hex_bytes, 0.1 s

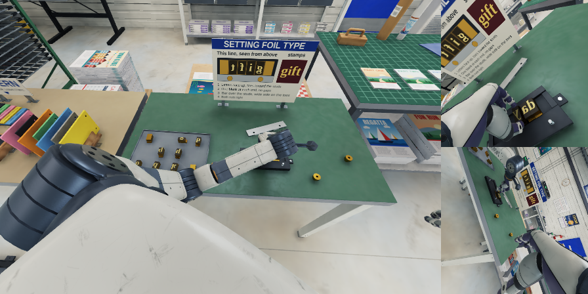R 524 440 57, 34 91 25, -41 -10 91, 96, tips 15 -12 123, 21 106 124, 4 106 125, -13 107 122, -28 104 102. L 200 604 415, 0 100 0, -6 0 -100, 17, tips 14 -24 124, 15 -67 125, 6 -45 63, -10 -43 56, -22 -42 51. Base. Head 37 54. Camera 649, 0 81 59, 100 0 0

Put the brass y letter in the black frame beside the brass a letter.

800800800800800800000800800800800800800800800800800800800800800800802802816800800800FAB800800800800800800800800800800800800800800800800800800800800
